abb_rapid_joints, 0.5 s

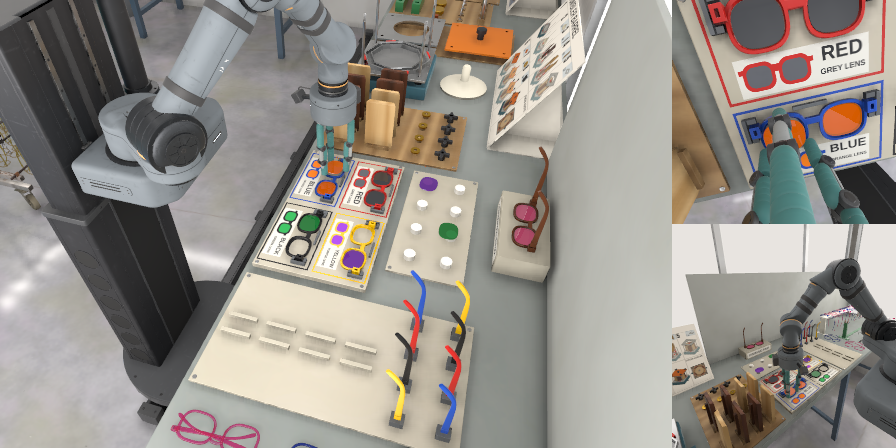R joints 35 -92 37 106 -12 43 16, 390 220 27, 1 0 -100, 51 -86 1, 45. Torso joints 728. Camera 657 -666 768, -20 67 -72, 96 28 0
MoveAbsJ [34.6,-92.0,36.8,106.3,-11.7,42.7,16.4], vmax, fine, tool0;
g_MoveTo 45.1;
Set_torso [727.9];

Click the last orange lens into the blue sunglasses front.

MoveAbsJ [34.7,-92.0,37.1,106.3,-11.6,42.4,16.5], vmax, fine, tool0;
g_MoveTo 50.3;
